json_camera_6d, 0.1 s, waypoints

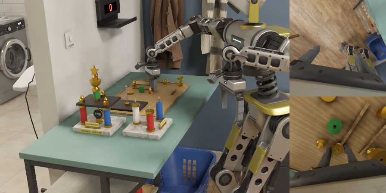R 48 -48 2417, 5 94 34, -35 -30 89, 43. L 302 49 1490, 5 94 34, -26 -31 91, 110. Base. Camera 793, -5 -94 -34
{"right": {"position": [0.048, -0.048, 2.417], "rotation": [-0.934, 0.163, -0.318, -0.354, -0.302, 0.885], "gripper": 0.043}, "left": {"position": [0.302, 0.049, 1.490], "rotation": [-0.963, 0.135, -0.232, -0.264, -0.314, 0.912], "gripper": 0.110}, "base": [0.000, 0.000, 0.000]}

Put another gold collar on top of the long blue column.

{"right": {"position": [0.047, -0.062, 2.412], "rotation": [-0.933, 0.163, -0.321, -0.357, -0.302, 0.884], "gripper": 0.026}, "left": {"position": [0.302, 0.049, 1.490], "rotation": [-0.963, 0.135, -0.232, -0.264, -0.314, 0.912], "gripper": 0.110}, "base": [0.000, 0.000, 0.000]}
